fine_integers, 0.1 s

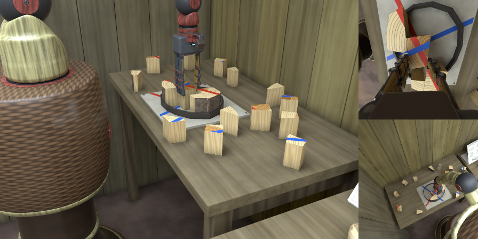R 471 149 88, 0 0 -100, 96 29 0, 48. Base. Camera 258 -904 497, 15 88 -44, 98 -17 -1
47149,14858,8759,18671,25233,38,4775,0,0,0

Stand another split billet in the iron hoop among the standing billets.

47162,14838,8702,18675,25224,39,6275,13,4,1
